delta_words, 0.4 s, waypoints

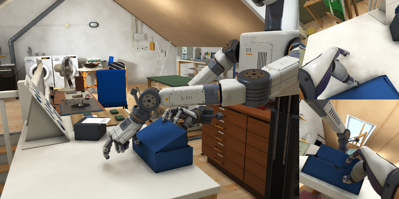R 81 329 945, -59 51 -63, -50 -84 -21, 54, tips 11 2 124, 23 48 123, 4 95 125, -10 43 56, -21 42 51. L -105 367 851, -1 93 37, 91 -14 39, 96, tips 15 11 123, 24 -104 125, 6 -106 125, -10 -40 66, -22 -39 59. Base. Camera 1264, -1 22 98, 100 3 0

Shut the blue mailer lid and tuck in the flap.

R right 1 down 12 away 1 tipaway 0 close 1t500500500i501502501m501497501r500500500l500500500 L right 0t501502499i500498499m500499500r500500501l500500500 B500500500
